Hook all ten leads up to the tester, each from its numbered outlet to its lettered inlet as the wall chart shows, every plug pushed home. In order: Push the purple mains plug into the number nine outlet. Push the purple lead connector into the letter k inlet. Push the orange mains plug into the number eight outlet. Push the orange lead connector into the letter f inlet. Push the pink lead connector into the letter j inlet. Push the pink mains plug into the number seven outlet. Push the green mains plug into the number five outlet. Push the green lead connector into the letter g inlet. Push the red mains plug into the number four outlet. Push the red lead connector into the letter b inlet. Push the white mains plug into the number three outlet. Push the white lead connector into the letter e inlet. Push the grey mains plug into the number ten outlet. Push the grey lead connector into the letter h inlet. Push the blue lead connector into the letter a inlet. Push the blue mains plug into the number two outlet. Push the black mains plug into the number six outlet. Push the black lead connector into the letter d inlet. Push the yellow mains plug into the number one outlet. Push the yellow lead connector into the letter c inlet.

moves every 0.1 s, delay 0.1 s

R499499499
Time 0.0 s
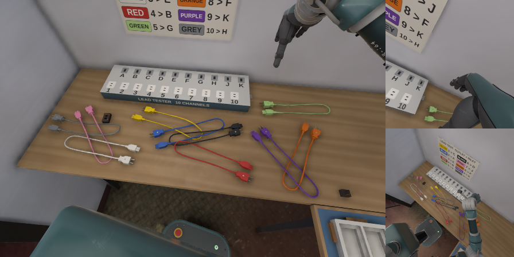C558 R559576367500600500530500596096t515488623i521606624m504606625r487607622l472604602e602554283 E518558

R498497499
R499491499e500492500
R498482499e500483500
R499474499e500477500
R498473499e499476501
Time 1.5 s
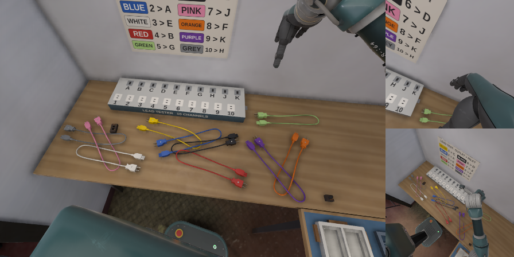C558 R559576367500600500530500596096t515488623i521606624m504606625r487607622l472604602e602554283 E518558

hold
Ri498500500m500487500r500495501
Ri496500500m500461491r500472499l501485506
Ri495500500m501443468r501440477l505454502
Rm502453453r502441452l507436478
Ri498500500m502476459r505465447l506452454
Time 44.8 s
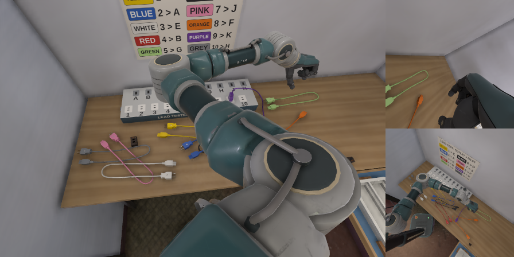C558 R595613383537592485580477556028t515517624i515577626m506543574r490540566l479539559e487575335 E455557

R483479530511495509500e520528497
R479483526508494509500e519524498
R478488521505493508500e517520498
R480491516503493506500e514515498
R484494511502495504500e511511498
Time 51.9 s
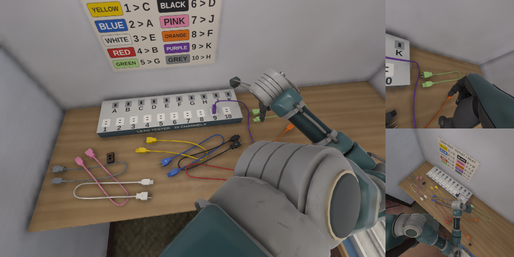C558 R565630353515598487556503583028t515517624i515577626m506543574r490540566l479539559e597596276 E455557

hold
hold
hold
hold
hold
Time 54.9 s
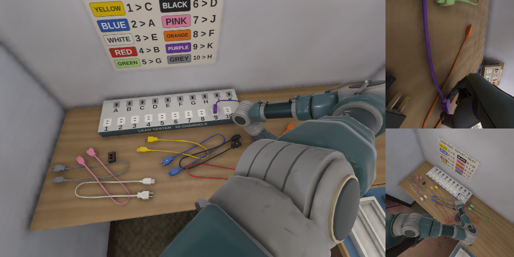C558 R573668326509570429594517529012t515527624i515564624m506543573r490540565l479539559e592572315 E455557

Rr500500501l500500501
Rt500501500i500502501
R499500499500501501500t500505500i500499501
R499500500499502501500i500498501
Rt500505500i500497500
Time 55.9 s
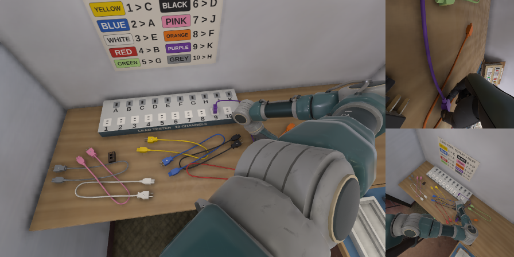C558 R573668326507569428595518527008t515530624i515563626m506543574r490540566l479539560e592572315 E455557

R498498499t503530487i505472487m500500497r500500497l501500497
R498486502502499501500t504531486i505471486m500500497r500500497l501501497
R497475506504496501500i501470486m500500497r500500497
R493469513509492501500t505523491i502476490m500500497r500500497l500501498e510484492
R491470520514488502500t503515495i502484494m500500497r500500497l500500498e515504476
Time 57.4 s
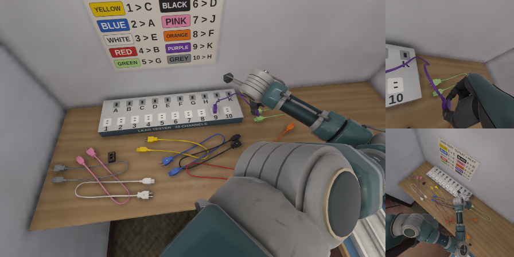C558 R560636366508599492560502580006t513532623i516561625m507545563r490543556l478542551e600587289 E455557

R483482531509490511500t505521493i503479492e497503504
R486485525509488514500t503517495i503483494l500500499e499507493
R490489518509486517500t502520493i504480492e500511482
R492490515510485519500t502524491i504477490e500513477
R494492513510484521500t502527489i504474488e500512476
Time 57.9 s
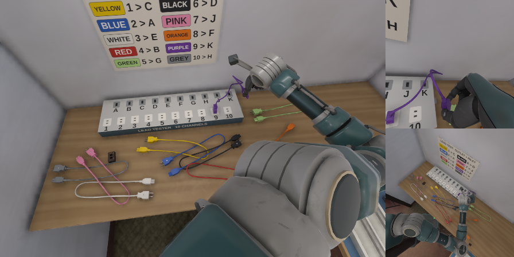C558 R551629380483598506541502591007t515532624i516562625m507545563r490543556l478542550e599589289 E455557

R495493512509484522500t503529487i506471486e499509481
R495495513507484522500t503531486i506470485l500500501
R495497514506484522500
R495499517505485521500t504530487
R495504519504487519500
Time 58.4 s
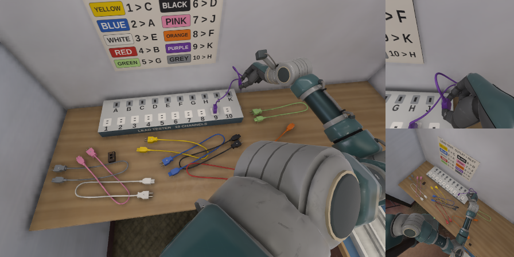C558 R547626388445583506513501599006t514532624i516561625m507545563r490543556l478542551e599593282 E455557

R494511522503490514500t503527489i505473488l501500500
R494519524502493510500t502520493i503480492r500500499l501500499
R494526525501496506500t502515496i503485495m500500499
R495531525500498503500t502518494i503481493
R496532521500499501500t502522492i504478491
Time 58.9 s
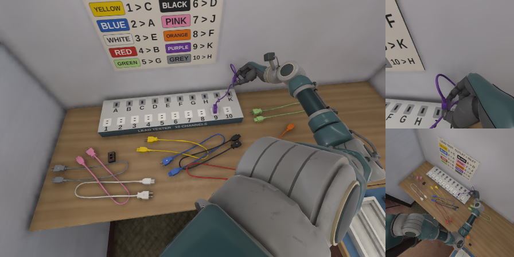C558 R543634400429570500499500600007t514531624i516561625m507545562r490543555l478542550e591599292 E455557

R497530516t503526490i504476490m500500501l500500501
R498527510t503528488i505473487r500500501
R498524506t504531486i505470485
R499515503t504528488i502473487
Rt505519493i501481492m500500499r500500499l500500499
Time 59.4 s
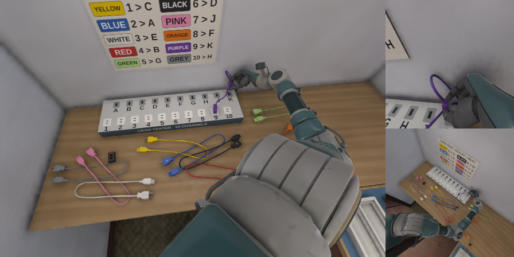C558 R542649407428570499498500600006t512532623i517561625m507545563r490543556l478542551e582605301 E455557

Rt505514496i501486496
hold
Rl501500500
Rt503516496i502485495m500500501
R500499498
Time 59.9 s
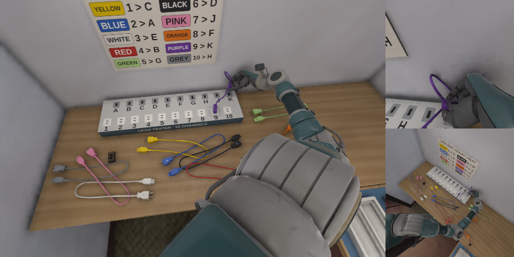C558 R542650407429570499498500600007t513531624i516561625m507545562r490543555l478542550e581605301 E455557

R500498498
hold
hold
hold
R501503498499500502500
R503507497497500504500
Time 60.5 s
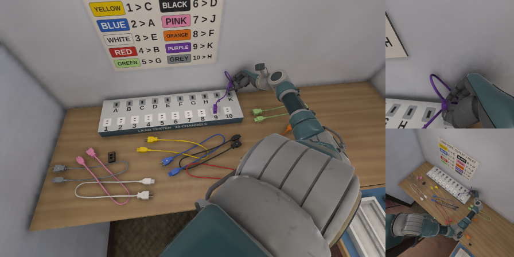C558 R542649407429570499499500600007t513531624i516561625m507545563r490543555l478542550e581605301 E455557

R503509496496499505500
R503507496497499504500
R501505497499500503500
R500503498
R499502499500500500500
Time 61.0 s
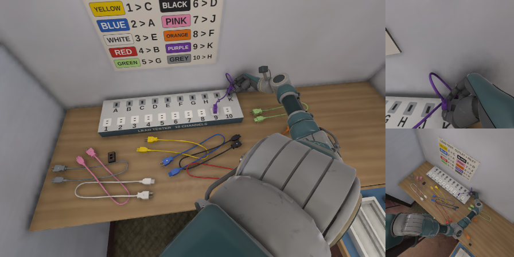C558 R544653405424565495498504600007t513531624i516561625m507545563r490543555l478542550e579607302 E455557

R500503499
R500506499
R500508499
R499507498t502519494i502483494r499500501l500500501
R499506498t502522492i503480492
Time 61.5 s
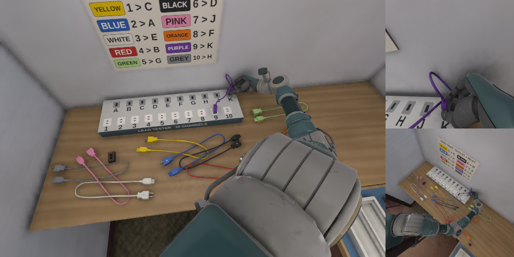C558 R544655406424565496498504600007t515531625i516561625m507545563r490543555l478542550e577607304 E455557

Rt503525491i504477491
Rt503528489i505474489
Rt503531487i503471486
R498502499t503538482i500466481
R498505498t505540480i506463479
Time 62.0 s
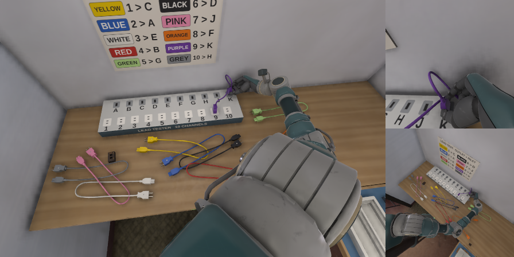C558 R544656406424565496498504600007t515531624i517560625m507545563r489543556l478542551e577608304 E455557

R498509497t505541479
R498511497t506541479i507462478
R497514496
R497513495
R498512493
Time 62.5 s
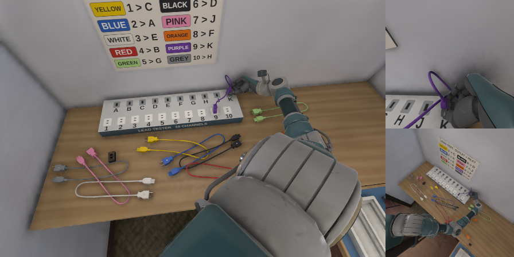C558 R544657407424564496498503600006t516532624i517561625m507545563r489543556l478542551e576608305 E455557

R498512492
R498512491
hold
hold
R498510494
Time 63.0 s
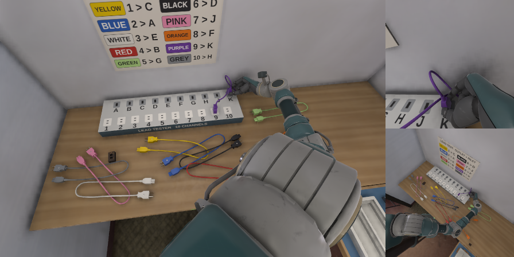C558 R544657405423564497498502600005t516534623i516563626m507545563r489543556l478542551e576609303 E455557

R498503496499500499500t503533484i506463482m500500501r500500501l501499501
R499497498500500500500t501517494i502479492m500499505r501498503
R499496498t500498500i500497499m500498508r500499505l501497505
R499496498500500499500t500493501i499504500m500499506r500499506l500498505
R498494498501498494500t501493501i500504500r500499504l500499504
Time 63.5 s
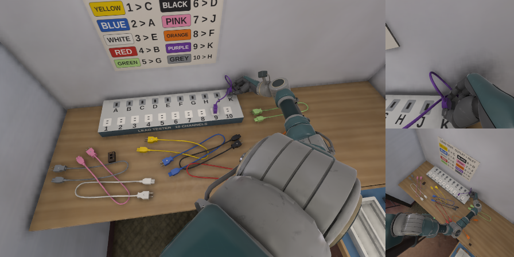C558 R544656405423564497498502600006t514533624i515564625m507544567r490542559l478541553e577609301 E455557

R497491498501495490500t501494501m499500502r500500502e511487505
R496490499502494487500t501497500i500502500m499500502r500500502l501500502e513483507
R497491499502494486500t500500499m500500502r500500502
R496491499502494486500t500501500m500500502
R496491499502495487500t500501500i500499500m500500502r500499501l500500502
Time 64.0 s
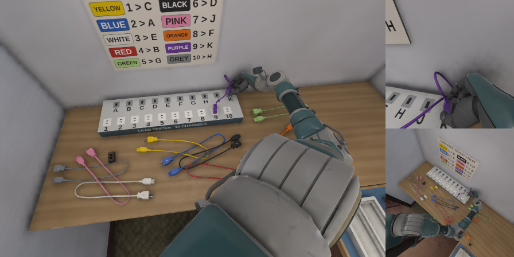C558 R543653404436577494491500600015t515526624i515568626m506543572r490541564l479539558e582603302 E455557

R497495498501497492500m500500502r500499501
hold
Rr500500501
hold
Rt500503500i500497500
R501499499t500505500i500495500
